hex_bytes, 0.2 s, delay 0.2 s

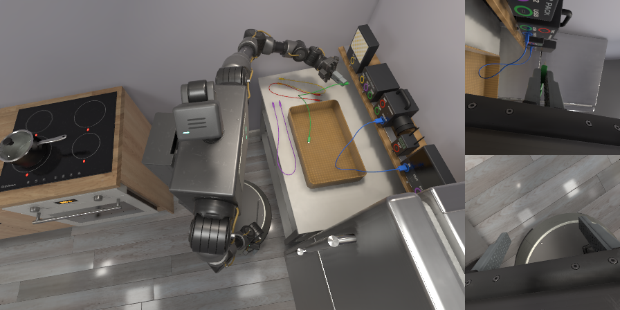R -68 1472 84, -31 88 -36, -95 -24 22, 110. L 427 907 766, 54 -1 -84, -8 -100 -4, 8. Base. Camera 1968, -8 90 42, 100 9 0

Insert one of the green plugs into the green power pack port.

80080080080080080000085079980E7FA85B7CDFE8800800800
